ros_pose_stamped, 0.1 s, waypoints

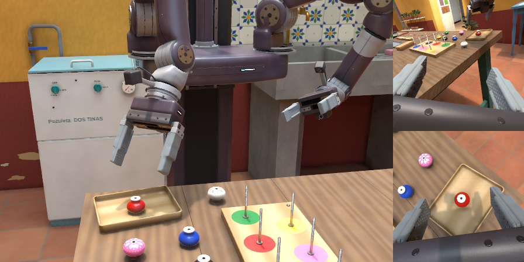R 525 -272 915, 48 -41 -77, -66 -75 -1, 94. L 330 160 924, 61 -79 -7, -75 -54 -39, 94. Camera 1242 -341 1221, -92 23 -33, 24 97 -1
right_pose: {position: {x: 0.5245, y: -0.2724, z: 0.9151}, orientation: {x: 0.881, y: -0.332, z: 0.317, w: 0.111}}
right_gripper: {position: 0.0938}
left_pose: {position: {x: 0.3300, y: 0.1602, z: 0.9242}, orientation: {x: 0.578, y: -0.446, z: 0.661, w: 0.175}}
left_gripper: {position: 0.0940}

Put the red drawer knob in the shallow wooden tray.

right_pose: {position: {x: 0.5064, y: -0.2571, z: 0.9568}, orientation: {x: 0.881, y: -0.334, z: 0.316, w: 0.111}}
left_pose: {position: {x: 0.3302, y: 0.1603, z: 0.9239}, orientation: {x: 0.579, y: -0.446, z: 0.660, w: 0.174}}
